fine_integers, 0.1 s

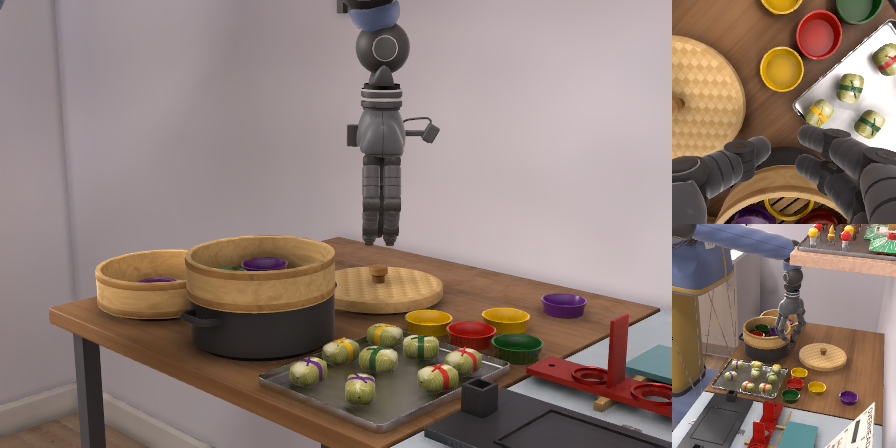R 733 -355 166, -1 1 -100, -60 -80 0, 24, tips 0 -24 177, 15 22 178, -15 22 178. Base. Camera -120 -1376 471, 59 78 -22, 80 -60 -1
73263,-35517,16614,-29775,9863,233,2366,0,-2398,17657,1517,2229,17835,-1517,2207,17825,0,0,0

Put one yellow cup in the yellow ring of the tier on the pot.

78735,-37818,14195,-29779,9933,-58,2398,0,-2438,17654,1517,2243,17830,-1517,2135,17829,0,0,0
